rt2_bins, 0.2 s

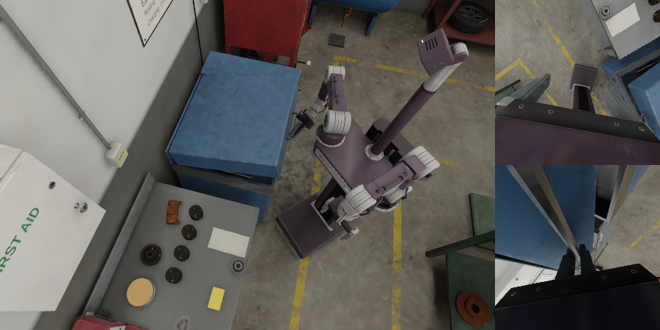R 99 -397 1095, 87 21 -44, -49 49 -73, 12. L 389 185 1488, 0 0 -100, 0 -100 0, 110. Camera 843 254 2526, -25 -38 -89, -86 51 3

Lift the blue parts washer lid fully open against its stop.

0 131 125 154 127 131 125 255 128 128 128 128 128 128 0
